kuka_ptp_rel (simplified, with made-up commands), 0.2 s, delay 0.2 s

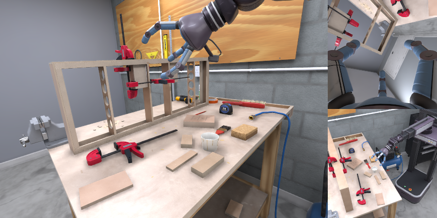R joints 8 61 74 -1 -28 -88, 833 -115 352, 87 -13 -48, 16 99 2, 110, tips 0 -64 147, 54 32 147, -54 31 147. Torso joints 870. Camera 666 335 330, 34 -90 -27, -94 -34 -7

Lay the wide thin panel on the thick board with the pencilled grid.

PTP_REL {A1 -2.63, A2 12.3, A3 12.1, A4 0.70, A5 0.01, A6 4.06}
GRIP(110.8)
